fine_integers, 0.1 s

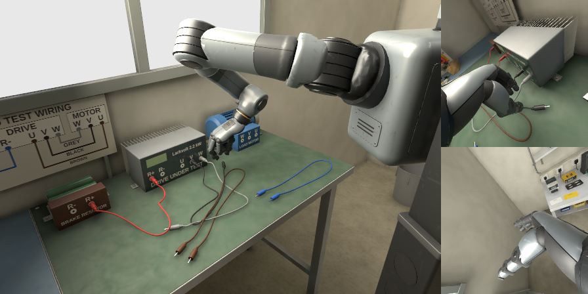R 450 -307 566, 76 52 -39, 42 -85 -32, 96, tips 17 -13 122, 29 106 123, 6 107 125, -18 107 121. L 421 406 79, 13 5 -99, 31 -95 0, 27, tips 17 -25 124, 25 -69 125, 6 -69 125, -13 -40 66. Base. Camera -474 518 566, 88 -11 -46, -14 -99 -3
45009,-30683,56628,-22479,-2846,-13348,9600,1684,-1271,12193,2906,10596,12350,560,10699,12461,-1797,10678,12108,42091,40565,7949,-30695,-4882,-2149,2692,1652,-2530,12369,2549,-6857,12454,560,-6888,12485,-1308,-3981,6624,0,0,0

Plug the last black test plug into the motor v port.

45064,-30635,56600,-22479,-2844,-13345,9600,1682,-1267,12194,2905,10593,12350,560,10697,12462,-1797,10676,12109,43370,39543,6331,-31506,-1144,-1577,2705,1659,-2506,12372,2543,-6880,12506,560,-6895,12481,-1342,-3975,6548,-3,0,-1
